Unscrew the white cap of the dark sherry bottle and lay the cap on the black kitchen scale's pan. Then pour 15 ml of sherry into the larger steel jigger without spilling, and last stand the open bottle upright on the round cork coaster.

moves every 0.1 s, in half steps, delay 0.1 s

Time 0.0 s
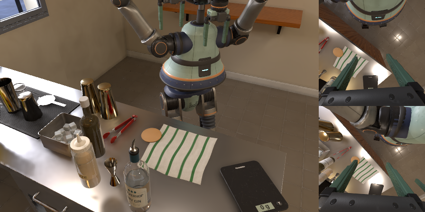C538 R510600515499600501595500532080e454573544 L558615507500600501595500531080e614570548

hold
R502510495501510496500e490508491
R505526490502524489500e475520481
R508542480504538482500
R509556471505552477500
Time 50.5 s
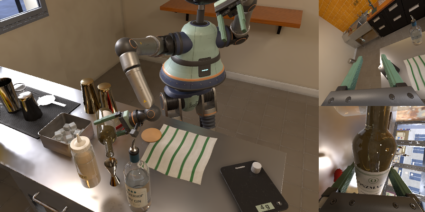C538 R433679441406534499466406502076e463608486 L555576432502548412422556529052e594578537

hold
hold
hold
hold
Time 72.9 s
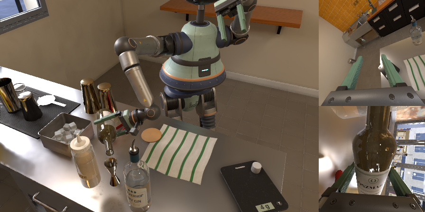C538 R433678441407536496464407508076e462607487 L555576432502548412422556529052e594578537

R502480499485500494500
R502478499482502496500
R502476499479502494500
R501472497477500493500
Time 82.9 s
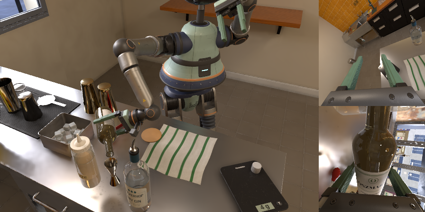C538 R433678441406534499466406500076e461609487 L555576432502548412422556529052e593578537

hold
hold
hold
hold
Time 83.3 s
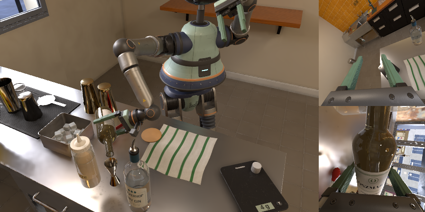C538 R433678441406534499466406500076e461609487 L555576432502548412422556529052e593578537

hold
hold
hold
hold
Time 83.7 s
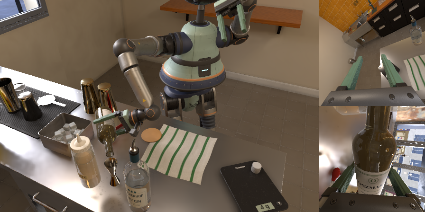C538 R433678441406534499466406500076e461609487 L555576432502548412422556529052e593578537

hold
hold
R503502501496500499500
R503508501493500498500
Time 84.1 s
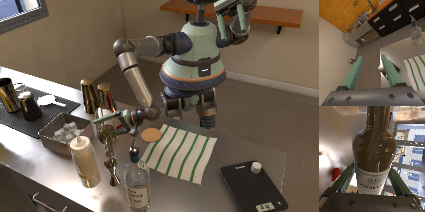C538 R433678441406534499466406502076e461609487 L555576432502548412422556529052e593578537

R503504501493500498500
R503494501494500500500
R503490501
R503492501500500500500
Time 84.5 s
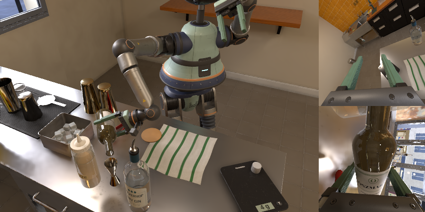C538 R433679441406535497465406506076e460609487 L555576433502548412422556529052e593578537

hold
hold
hold
hold
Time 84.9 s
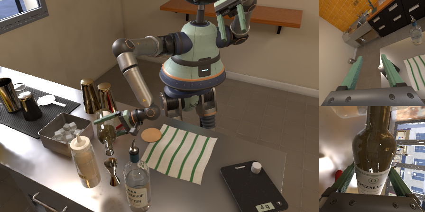C538 R433679441406535497465407506076e460609487 L555576432502548412422556529052e593578537

hold
R503494501500500500500
R502486499493500498500
R502478499484500495500
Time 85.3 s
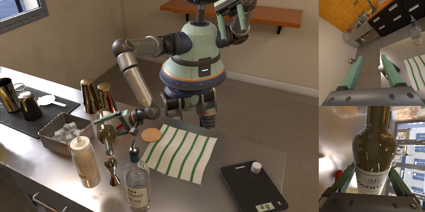C538 R433678441407536496464407508076e459609488 L555576432502548412422556529052e593578537

R504472499474502492500e470490523
R503468497470502491500e467492526
R504464494467500490500e468488530
R506466494467496490500e467488533
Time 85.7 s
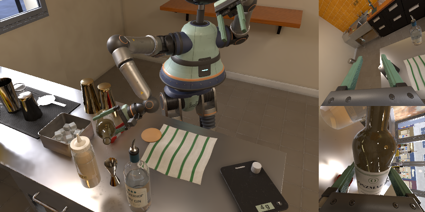C538 R433673440409540487458414529076e452606494 L555576432502548412422556529052e593579537

R511474488471488489500e467492533
R514482480475480488500e465494535
R519488475481474487500
R522492471486470490500
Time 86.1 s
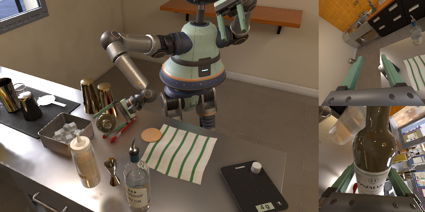C538 R436670435418545464443427538076e445606501 L555576432502548412422556529052e593579537

R524494471490466491500
R526494470493464492500
R527492468492464494500
R529492467492464494500
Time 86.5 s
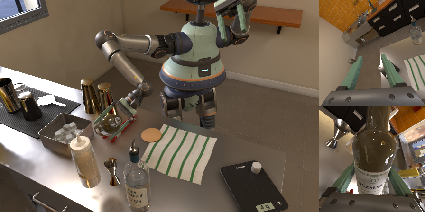C538 R441670428434546441430434526076e437609508 L555576433502548412422556529052e593579537

R534488463490466491500
R542482462487470486500
R555484462487472486500
R570488463491472486500
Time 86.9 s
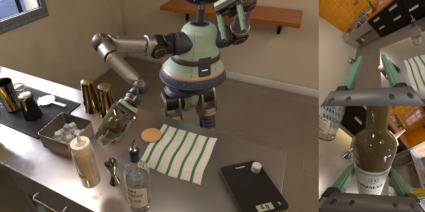C538 R450669420453546425420443515076e433614513 L555576433502548412422556529052e593579537

R583494463494470487500
R591498463495466487500
R597502463496464489500
R600502466499464490500
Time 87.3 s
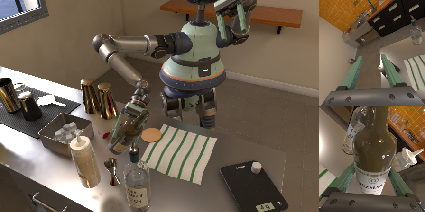C538 R468670411477547415412452497076e436613509 L555576432502548412422556529052e593579537

R600504470500462494500
R592504477500462494500
R579502490502464493500
R568498500504464492500
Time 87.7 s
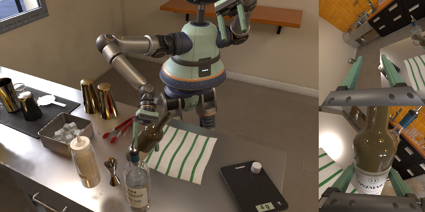C538 R488673406505548412414457472076e440611504 L555576432502548412422556529052e593579537

R554498511506464492500
R544496519507466489500
R535494528508464487500
R527492535507466489500
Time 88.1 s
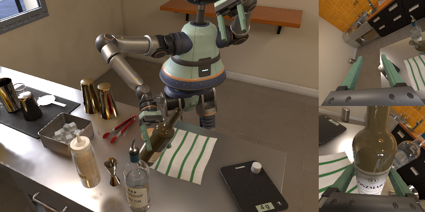C538 R498674409532551420422467447076e438611506 L556576432502548412422556529052e593579537

R521494543507466489500
R515492550508466487500
R505490553510466486500
R499488558508466487500
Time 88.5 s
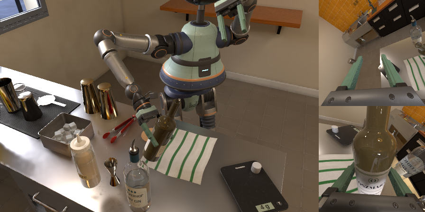C538 R501673419556551435435479427076e436606512 L556576432502548412422556529052e593579537

R494488563508466487500
R491488566508466487500e494488521
R485488568507466485500e494492519
R483490569507468485500e493498515
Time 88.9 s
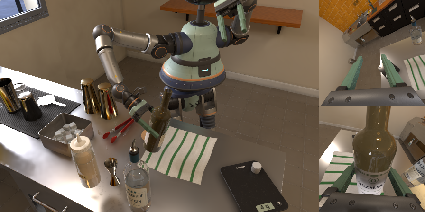C538 R499671435578545458457491410076e435604517 L556576432502548412422556529052e593579537

R483490569507468485500e493504511
R484492571506466485500e494508506
R484494571503466484500e492514503
R483496569503466484500e491520499
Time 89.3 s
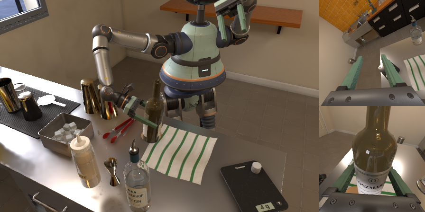C538 R495671450591536481480498402076e433606519 L555576433502548412422556529052e593579537

R483502563504470486500e490524497
R485510556502474489500e492526494
R491516541501480491500e494526494
R496520525500488494500e494528494
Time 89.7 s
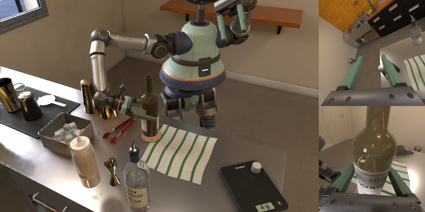C538 R492674460596529498498500400076e431612518 L556576433502548412422556529052e594578537

R498512511e496518495
R499500504e499504498
Re501498497
hold
